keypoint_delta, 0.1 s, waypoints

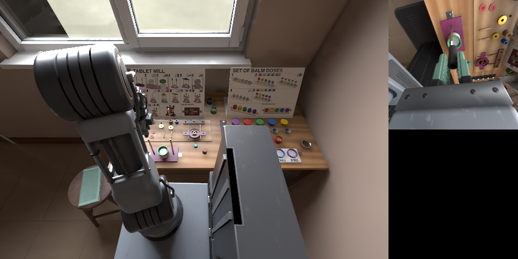R -216 586 419, 0 100 0, 2 0 100, 17. Base. Head -89 54. Camera 1546, 0 81 58, 100 0 0

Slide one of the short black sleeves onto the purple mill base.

R504504495501500503499500494 B500500500 E502500
